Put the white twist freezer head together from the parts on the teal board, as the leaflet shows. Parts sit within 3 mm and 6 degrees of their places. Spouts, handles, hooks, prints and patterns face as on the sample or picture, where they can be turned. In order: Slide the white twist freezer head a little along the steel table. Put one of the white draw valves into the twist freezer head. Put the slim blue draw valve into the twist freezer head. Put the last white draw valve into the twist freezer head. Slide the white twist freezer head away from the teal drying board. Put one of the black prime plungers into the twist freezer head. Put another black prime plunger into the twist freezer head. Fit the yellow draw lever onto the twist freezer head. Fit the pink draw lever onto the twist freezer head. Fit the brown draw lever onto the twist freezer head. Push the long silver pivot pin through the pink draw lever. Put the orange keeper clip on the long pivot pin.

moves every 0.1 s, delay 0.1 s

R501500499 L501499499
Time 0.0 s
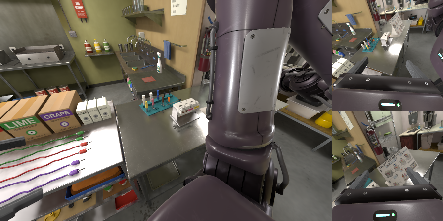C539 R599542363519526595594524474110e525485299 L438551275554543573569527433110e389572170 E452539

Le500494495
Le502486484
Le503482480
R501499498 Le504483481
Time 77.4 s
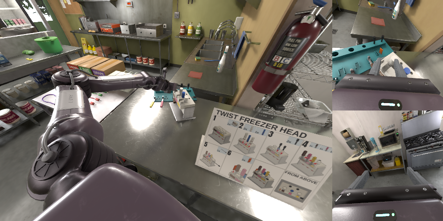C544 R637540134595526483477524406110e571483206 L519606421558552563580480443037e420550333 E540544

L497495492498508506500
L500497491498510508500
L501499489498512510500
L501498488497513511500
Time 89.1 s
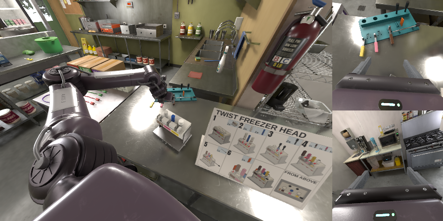C544 R637540134595526483477524406110e571483206 L499616398516578560595504470093e418547331 E540544

L495523546505491499500
L495524546505491498500
L495522546505490498500
L494516546506488498500
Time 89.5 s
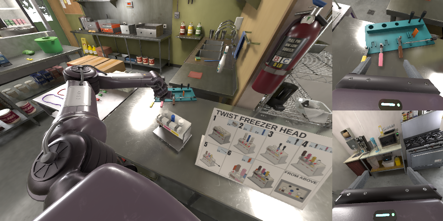C544 R637540134595526483477524406110e571483206 L497627421507574567599503486093e431548338 E540544

L494510544507487498500e536505513
L495507538507487498500
L497507530506490498500
L498513522503494499500
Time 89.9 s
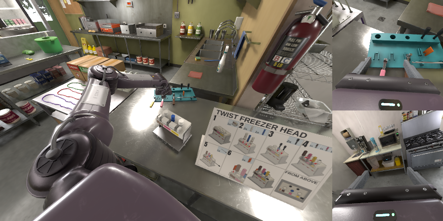C544 R637540134595526483477524406110e571483206 L495631437497568573600501502093e442550342 E540544

L498516515
L499513508
L499508504
hold
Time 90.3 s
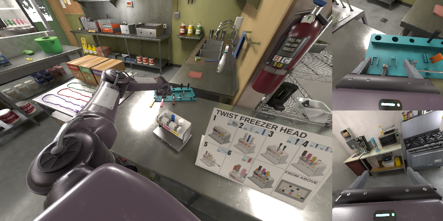C544 R637540134595526483477524406110e571483205 L494638443495567574600501506093e450555343 E540544

hold
hold
L500499499
L500501500501500500487
L500504502
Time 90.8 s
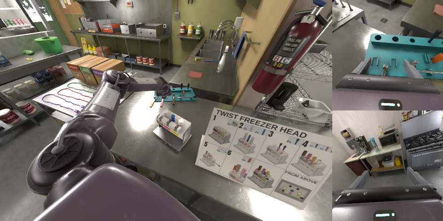C544 R637540134595526483477524406110e571483206 L494638444495567574600501506093e451555344 E540544

L499507503
L499509504500500499500
L499509504
L500508503
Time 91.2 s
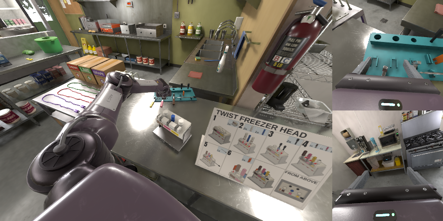C544 R637540134595526483477524406110e571483206 L494642446496567575600500506080e453558344 E540544

L499508502
L499508502
L500507502
L500506501
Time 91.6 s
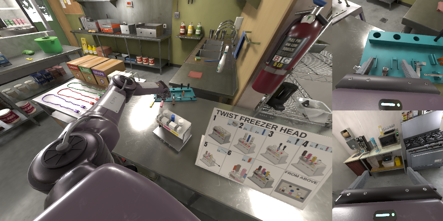C544 R637540134595526483477524406110e570483206 L494645447496567575600500506080e456561344 E540544

L499504500
hold
L500500499
L500499499
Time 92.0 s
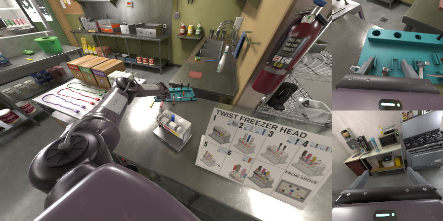C544 R637540134595526483477524406110e570483206 L494648448496566575600500506080e457563343 E540544

hold
L499499499500500500460
L499499499500500500460
L500499499500500500460
hold
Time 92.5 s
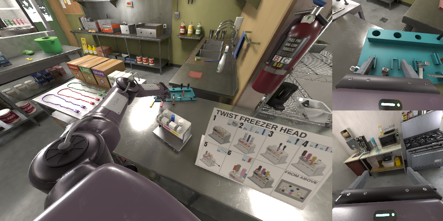C544 R637540134595526483477524406110e570483206 L494648448496566575600500506080e457563343 E540544

hold
L500499498500500500490
L500499498500500500490
L500499498500500500490
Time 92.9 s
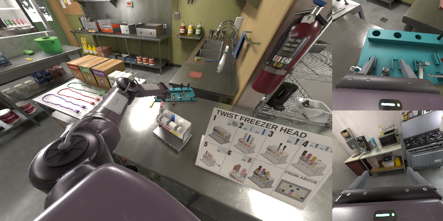C544 R637540134595526483477524406110e571483206 L494648448496567575600500506072e458563343 E540544

hold
hold
hold
hold
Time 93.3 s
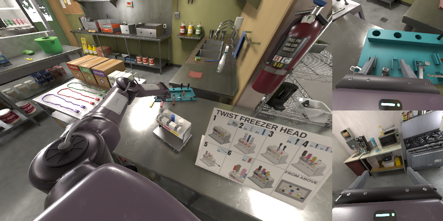C544 R637540134595526483477524406110e571483206 L494648448496567575600500506072e458563343 E540544

hold
hold
L499499498
L499499498500501500500
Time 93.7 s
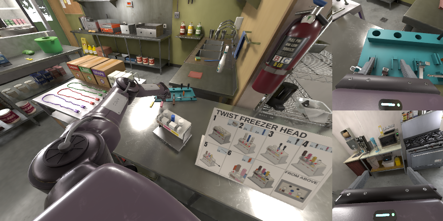C544 R637540134595526483477524406110e571483206 L494648448496567575600500506072e458563343 E540544

L498499497500502500500
L497499496500503500500
L496499495500504500500
L495499495500504499500
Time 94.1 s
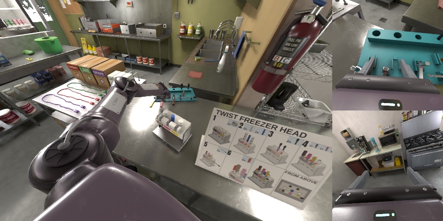C544 R637540134595526483477524406110e570483205 L494648447497566575600500504072e456562343 E540544

L496499494500504500500
L496499494500504500500
L495499493500506500500
L494499493500506500500
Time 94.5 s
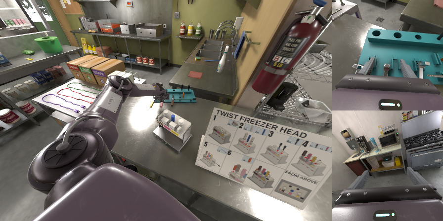C544 R637540134595526483477524406110e571483206 L493648446502566575600500498072e451560343 E540544

L494499492500506500500
L493499492500507500500
L493499492500507500500
L493499492500507500500e483501495
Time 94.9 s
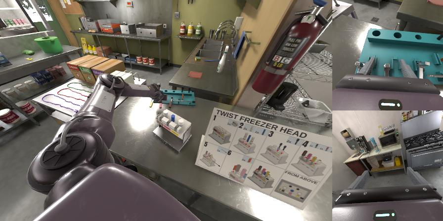C544 R637540134595526483477524406110e571483206 L490648443510566574599500487072e443558342 E540544

L494499491500507500500
L493499490500507500500
L493499490500507500500
L493499491500508500500e485501494
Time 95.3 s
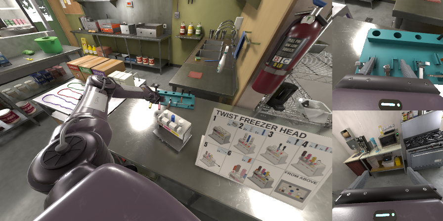C544 R637540134595526483477524406110e571483205 L487648439519566572597500475072e433558339 E540544

L494499491500508500500e486502494
L494499491500507500500
L495499492500506500500
L495499492500506500500
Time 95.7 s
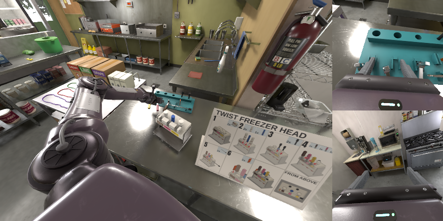C544 R637540134595526483477524406110e571483205 L485648436526566570594500466072e429558337 E540544

L495499492500506500500
L495499493500505500500
L495499494500504500500
L497499495500504500500
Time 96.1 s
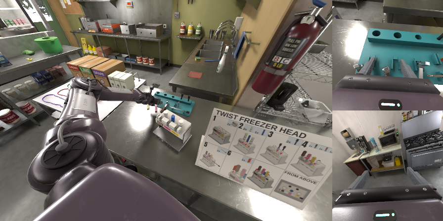C544 R637540134595526483477524406110e571483205 L482648433532566568590500457072e424558335 E540544

L497499495499504500500
L498499495
L498499496499502500500
hold
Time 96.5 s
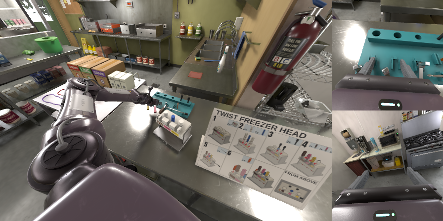C544 R637540134595526483477524406110e571483205 L481648432535566566588500453072e422558334 E540544

hold
hold
L500499498500501500510
L500499498500501500507
hold
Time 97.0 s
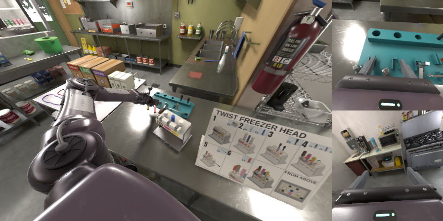C544 R637540134595526483477524406110e571483205 L481648431535566566588500453072e422558334 E540544

hold
hold
hold
L500495500
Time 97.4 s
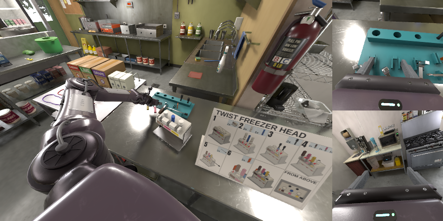C544 R637540134595526483477524406110e571483206 L481648431536567566588500452079e422558334 E540544

L500489499
L500481499
L500477498500499500500
L502472497
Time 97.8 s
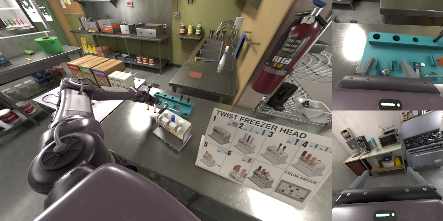C544 R637540134595526483477524406110e571483205 L481643431536567566588500452079e420556333 E540544

L507468495
L519471494
L537480493499500501500
L550489492498500501500
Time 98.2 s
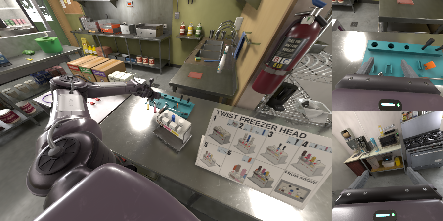C544 R637540134595526483477524406110e571483206 L487631430535567566588500453079e417554331 E540544

L554492492498500501500
L553490492e534493518
L551487492499500501500
L546481492499500501500
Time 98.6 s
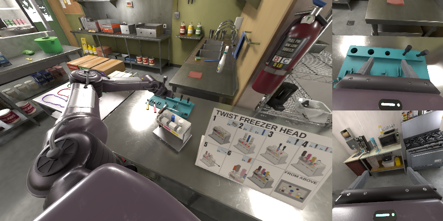C544 R637540134595526483477524406110e571483205 L513626426534569564588500453079e432551339 E540544

L539477493499500501500
L530483497499500500500
L521500502499500500500
L512512505
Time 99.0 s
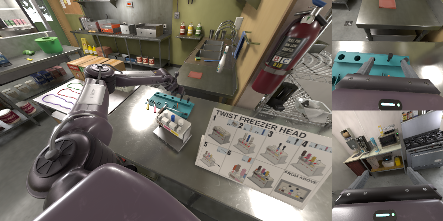C544 R637540134595526483477524406110e571483206 L526620425533570563588500453079e440549342 E540544

L506513504
L501508502
L499503500
hold
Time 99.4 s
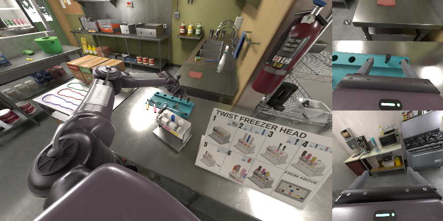C544 R637540134595526483477524406110e570483205 L528625427533571562588500453079e446550343 E540544

hold
hold
L503504503500500500460
L506509508500500500460
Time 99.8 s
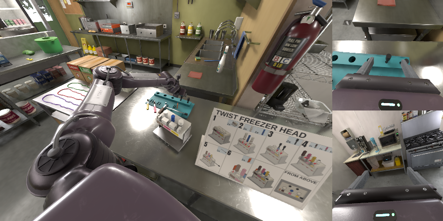C544 R637540134595526483477524406110e571483206 L528626427533570563588500453079e446551343 E540544

L508512510500500500460
L508513511500500500460
L507511509
L505507506
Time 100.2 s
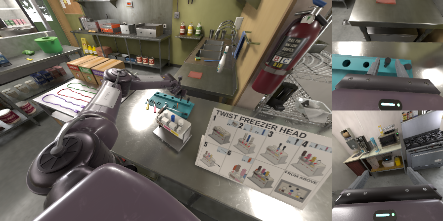C544 R637540134595526483477524406110e570483205 L532631432533571562588500453039e453554344 E540544

L502503503
hold
hold
hold
hold
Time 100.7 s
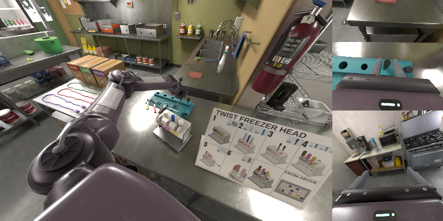C544 R637540134595526483477524406110e570483205 L533633434533571562588500453032e456555344 E540544

hold
hold
L499499499500500500468
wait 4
L500499498
